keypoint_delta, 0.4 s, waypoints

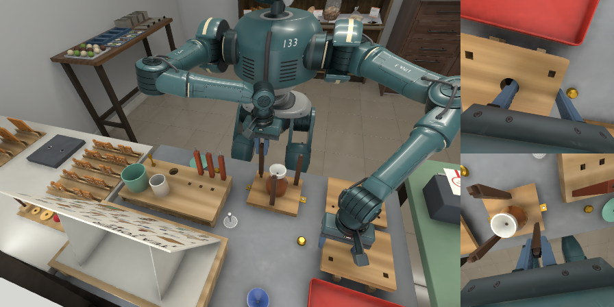R 65 544 572, 0 100 0, -94 0 34, 15. L 245 650 283, 0 100 0, -94 0 34, 72. Base. Camera 1418, -5 69 72, 100 7 0

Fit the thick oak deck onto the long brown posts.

R500502500492500502507500497 L500500500511499496489499503 B500500500
